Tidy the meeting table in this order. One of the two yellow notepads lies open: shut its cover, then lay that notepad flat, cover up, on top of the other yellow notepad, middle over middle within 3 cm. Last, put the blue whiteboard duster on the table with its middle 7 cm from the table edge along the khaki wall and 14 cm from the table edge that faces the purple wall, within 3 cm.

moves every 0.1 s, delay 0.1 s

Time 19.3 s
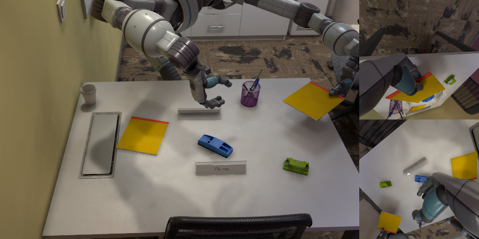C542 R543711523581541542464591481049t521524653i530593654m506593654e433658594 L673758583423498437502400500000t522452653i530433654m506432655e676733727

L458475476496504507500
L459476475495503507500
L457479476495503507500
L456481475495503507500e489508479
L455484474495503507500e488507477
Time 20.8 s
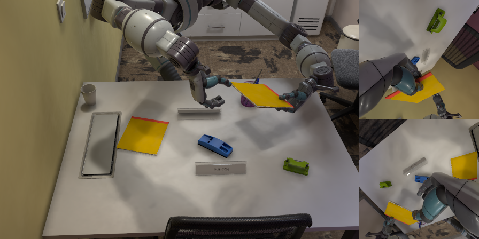C542 R543711523581541542464591481049t521524653i530593654m506593654e433658594 L605737545421456457539410520000t522452653i530433654m506432655e651746690

L480500489
L496500498499500501500
R501499501
hold
R500500500 L500500500
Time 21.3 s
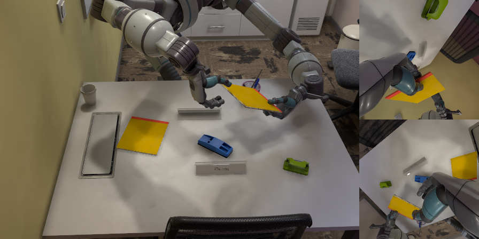C542 R543711523581541541464591481049t521524653i530593654m506593654e433658594 L595737540423450461544413523000t522452653i530433654m506432655e643749683

Lt504474489
R508505505
R523513512
R532518516t500503500i500497500m500497500
R531518515i500496500m500496500 L501500500
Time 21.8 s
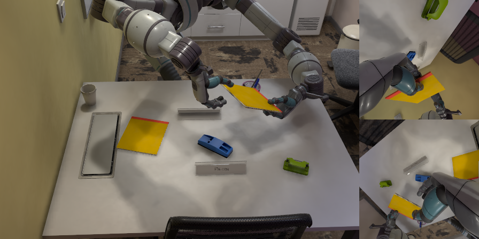C542 R546713525581541542464591481049t521524653i530593654m506593654e435658593 L595737540423450460544413523000t522452653i530433654m506432655e644749684

R523514512t500504500i500496500m500496500
R515510509t500503500i500496500m500496500 L500499500
R509505505t500503500i500496500m500496500
R504502502t500503500i500496500
Rt500502500i500499500m500499500
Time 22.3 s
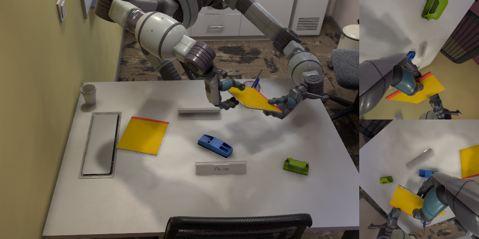C542 R557720531581541542464591481038t522528653i530587654m506587654e439656591 L595737540423450461544413523000t522452653i530433654m506432655e644749684

Rt500508498i500496499m500498499
Rt500501500i500498500m500498500
R500499500t500502501i500497501m500496501
Rt500501501
Rt500503500i500496500m500495500
